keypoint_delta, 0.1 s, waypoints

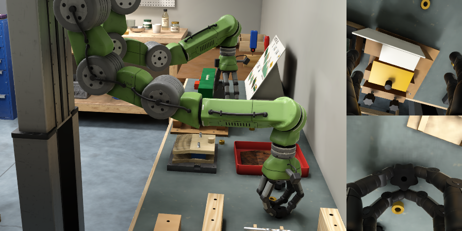R 278 597 1026, 0 100 0, -98 0 -21, 23, tips 18 -20 145, 18 20 145, -18 5 140, -18 -6 140. L 210 475 1688, 0 100 0, 20 0 -98, 126, tips 18 74 147, 18 -74 147, -18 -74 147, -18 74 147. Base. Camera 620, 0 32 95, 100 -1 0

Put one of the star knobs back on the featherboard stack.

R500440499486500499514500505t500518494i500476490m500492497r500509497 L500500501 B500500500
